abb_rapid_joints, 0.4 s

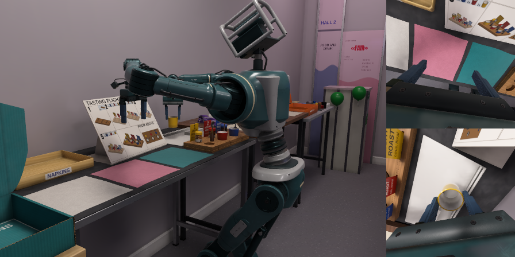R joints 99 29 -99 62 -81 89 -93, 593 -220 968, 0 1 -100, 82 57 1, 57. L joints 110 55 -96 101 -76 98 -133, 452 268 1044, 0 0 -100, 0 -100 0, 110. Torso joints 365. Base. Camera -446 1303 1263, 50 -84 -19, -86 -51 0
T_ROB_R: MoveAbsJ [98.5,29.3,-99.3,61.9,-80.7,88.7,-92.7], vmax, fine, tool0;
T_ROB_R: g_MoveTo 57.0;
T_ROB_L: MoveAbsJ [110.4,54.7,-96.4,101.1,-76.5,97.8,-133.4], vmax, fine, tool0;
T_ROB_L: g_MoveTo 110.0;
Set_torso [365.3];
Set_base [0.0,0.0,0.0];

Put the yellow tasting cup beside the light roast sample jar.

T_ROB_R: MoveAbsJ [103.5,28.8,-97.4,60.8,-78.9,94.8,-92.9], vmax, fine, tool0;
T_ROB_R: g_MoveTo 54.4;
Set_base [-0.2,0.1,0.0];
